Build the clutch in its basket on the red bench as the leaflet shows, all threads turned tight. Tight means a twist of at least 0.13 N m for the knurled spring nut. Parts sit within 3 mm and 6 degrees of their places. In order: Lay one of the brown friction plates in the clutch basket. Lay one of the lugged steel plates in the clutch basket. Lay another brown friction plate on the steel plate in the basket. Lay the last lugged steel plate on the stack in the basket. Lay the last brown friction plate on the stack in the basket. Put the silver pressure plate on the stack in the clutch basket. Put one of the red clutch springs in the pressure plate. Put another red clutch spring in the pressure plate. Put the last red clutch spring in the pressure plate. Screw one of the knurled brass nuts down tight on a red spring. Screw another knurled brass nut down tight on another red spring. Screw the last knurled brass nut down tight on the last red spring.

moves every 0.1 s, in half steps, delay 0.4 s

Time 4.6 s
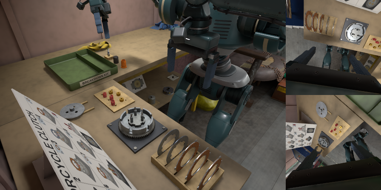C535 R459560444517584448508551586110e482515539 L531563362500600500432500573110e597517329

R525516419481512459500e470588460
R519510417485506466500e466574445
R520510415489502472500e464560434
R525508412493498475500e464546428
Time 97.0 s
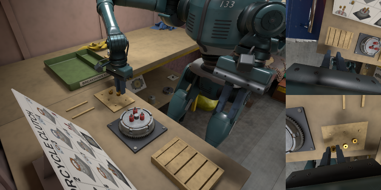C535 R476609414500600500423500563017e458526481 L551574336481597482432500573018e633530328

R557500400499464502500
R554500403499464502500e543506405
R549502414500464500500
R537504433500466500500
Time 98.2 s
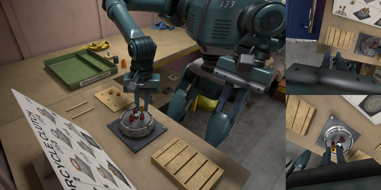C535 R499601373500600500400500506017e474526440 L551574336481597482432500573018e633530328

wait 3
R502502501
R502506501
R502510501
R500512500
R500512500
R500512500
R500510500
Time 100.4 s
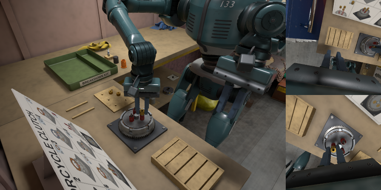C535 R499604373500600500400500509017e474528440 L551574336481597482432500573018e633530328

R500506500497620500500e507482498
R500504500497620500500
R500504500499622502500
R500504500498622499500
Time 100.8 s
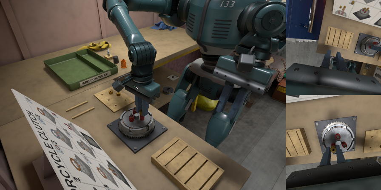C535 R499604373500600500434500575017e474526439 L551574336481597482432500573018e633530328

R500504500497622500500
R500504500497622500500e512478494
R500504500497620500500
R498504499499622502500
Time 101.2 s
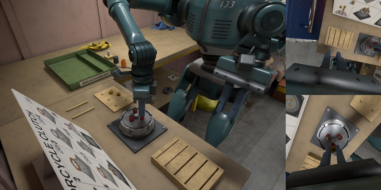C535 R499604373500600500527500596017e476522439 L551574336481597482432500573018e633530328

R498504499499622502500
R498504499497622500500e516476492
R497504500498620503500
R497504500498622503500
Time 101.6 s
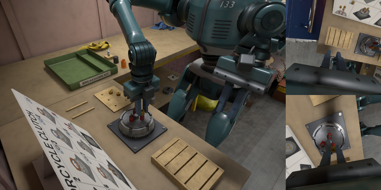C535 R500604373501600500587499549017e478519438 L551574336481597482432500573018e633531328

R497504500499622502500e512486494
R497504500499622502500
R497504500499622502500e501500498
R497504500499622502500
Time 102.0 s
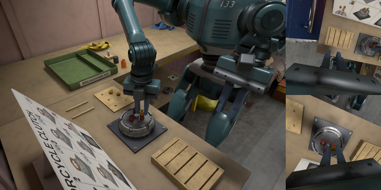C535 R500604373501600500593499464017e481514436 L551574336481597482432500573018e633530328

R497504500499622502500e499502502
R496504502499622502500
R496504502499604502510
R496504502499522502507
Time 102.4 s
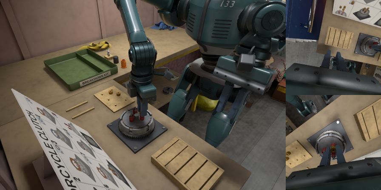C535 R500604373501600500520500402017e483511435 L551574336481597482432500573018e633530328

R498502499500434500500
R500500500501388498500
R501500498500380500500
R501500498500378500500
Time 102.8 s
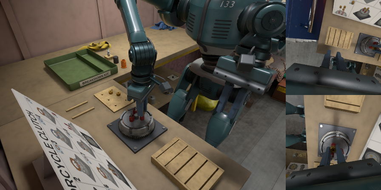C535 R499605373500600500449501414022e484510435 L551574336481597482432500573018e633530328

R500500500502378501500
R500500500502378501500
R500502500503378500500
R500500500503380500500
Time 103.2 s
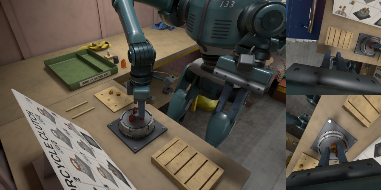C535 R499605373501600500512500401024e480515437 L551574336481597482432500573018e633530328

R500500500500380500500
R500500500500378500500e493514502
R500502500503378500500
R501500498503378500500
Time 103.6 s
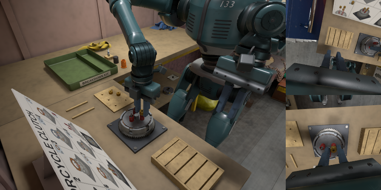C535 R499605373500600500585500448024e477520438 L551574336481597482432500573018e633530328

R500500500501380498500
R500500500500380500500
R500500500502378501500
R503500500502378501500e498510499
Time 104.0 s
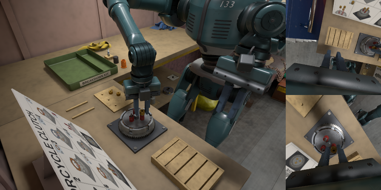C535 R499605373500600500589500545024e475524439 L551574336481597482432500573018e633530328

R500500500503378500500
R500500500501378498500
R500502500501380498500
R500502500502378501500
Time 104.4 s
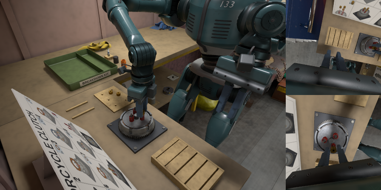C535 R499605373500600500521500598024e474528440 L551574336481597482432500573018e633530328

R500500500502378501500e500502500
R500500500503378500500
R500500500503396500476
R500500500500480500500
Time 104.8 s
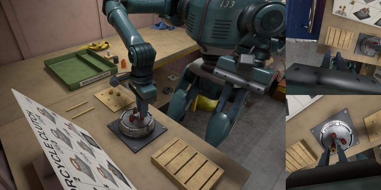C535 R499605373501600500436501577024e473531440 L551574336481597482432500573018e633530328

R500500500497568500500
R500500500497612500500
R500500500498620499500e503484500
R500500500500622500500
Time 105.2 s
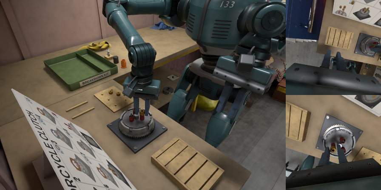C535 R499605373501600500401501511019e473531440 L551574336481597482432500573018e633531328

R500500500499622502500
R500500500499622502500
R500500500497622500500
R500500500497622500500
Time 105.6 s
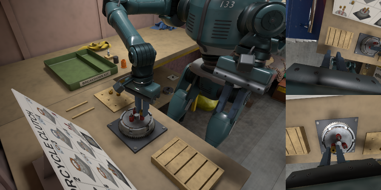C535 R499605373501600500439501579018e473529440 L551574336481597482432500573018e633530328

R500500500497622500500e506484495
R499500502497622500500
R499500502497622500500
R499500502499620502500e508480496
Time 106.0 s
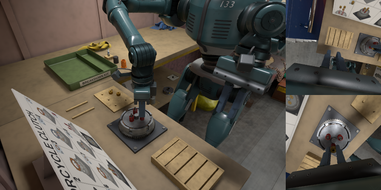C535 R499605373500600500524500597018e474527439 L551574336481597482432500573018e633530328

R499500502499622502500
R499500502499622502500
R497500500499622502500
R497500500499622502500
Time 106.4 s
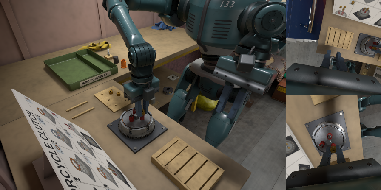C535 R499605373501600500591499542018e475524439 L551574336481597482432500573018e633530328

R497500500499622502500e515474494
R497500500499622502500
R497500500499622502500
R497500500499622502500
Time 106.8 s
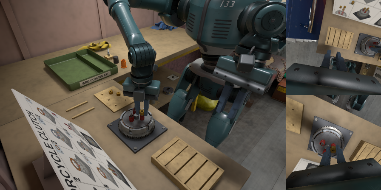C535 R500605373501600500594499465018e477521438 L551574336481597482432500573018e633530328

R497498500498622503500
R497498500498622503500
R497498500499612502500
R497498500499570502500
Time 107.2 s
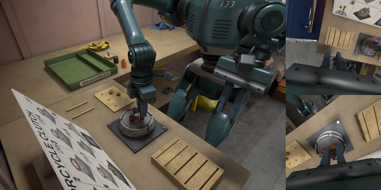C535 R500605373501600500531500405018e479517437 L551574336481597482432500573018e633530328

R497498500499528502500
hold
hold
R497498500499448502510
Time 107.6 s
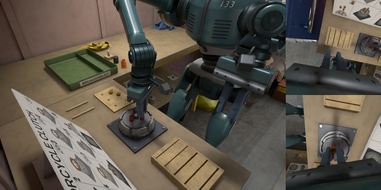C535 R500606373501600500447501415018e483512435 L551574336481597482432500573018e633530328

R497498500502398501506
R497500500502378501500
R500502500500378500500
R503500500500380500500e487516508
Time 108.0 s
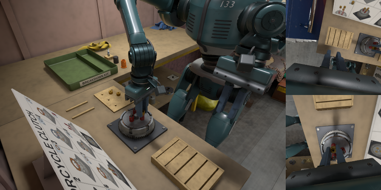C535 R500606373501600500440501420018e483512435 L551574336481597482432500573018e633530328

R500500500500380500500
R501500498502378501500
R500500500502378501500
R500500500503378500500
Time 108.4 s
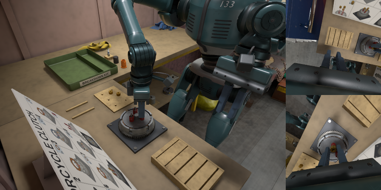C535 R499605373501600500523500403024e479517437 L551574336481597482432500573018e633530328

R502502501503378500500
R501500498501378498500
R500500500500378500500e493514502
R500500500500380500500
